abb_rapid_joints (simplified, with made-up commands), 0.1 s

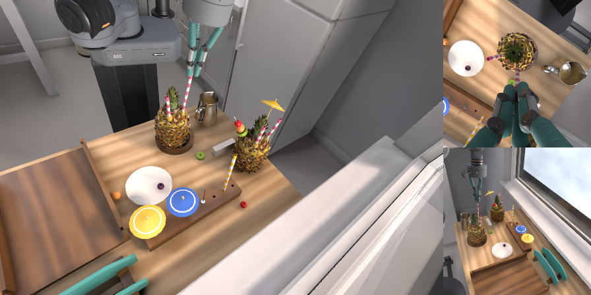R joints 28 -78 15 90 -32 100 -71, 402 147 302, -7 -13 -99, -100 0 7, 6. Torso joints 777. Base. Camera 899 -20 638, -55 34 -77, 36 92 15
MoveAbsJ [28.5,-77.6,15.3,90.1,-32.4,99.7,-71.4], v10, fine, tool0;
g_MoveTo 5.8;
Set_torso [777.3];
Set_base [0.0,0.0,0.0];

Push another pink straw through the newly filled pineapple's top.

MoveAbsJ [31.8,-81.0,17.1,95.7,-28.1,89.6,-66.9], v300, fine, tool0;
g_MoveTo 5.0;
